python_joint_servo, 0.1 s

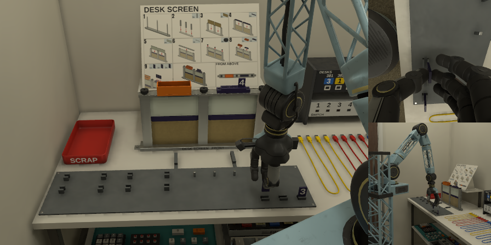R joints 6 36 -11 136 69 6 -57, 500 -131 75, 9 -4 -100, 89 -44 10, 0, tips 0 -13 176, 30 19 178, 0 11 178, -30 19 178. Torso joints 567. Base. Camera -116 449 761, 76 -39 -52, -46 -89 -1
arm.servo_j([0.108, 0.636, -0.190, 2.382, 1.209, 0.099, -1.003])
arm.gripper.move(0.000)
arm.move_thumb(0.000, -0.013, 0.176)
arm.move_index(0.030, 0.019, 0.178)
arm.move_middle(0.000, 0.011, 0.178)
arm.move_ring(-0.030, 0.019, 0.178)
torso.move(0.567)
base.move(0.000, 0.000, 0.000)

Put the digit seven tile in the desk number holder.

arm.servo_j([0.006, 0.619, -0.296, 2.384, 1.159, 0.149, -0.934])
arm.move_thumb(0.000, -0.008, 0.174)
arm.move_index(0.030, 0.020, 0.178)
arm.move_middle(0.000, 0.003, 0.175)
arm.move_ring(-0.030, 0.018, 0.178)
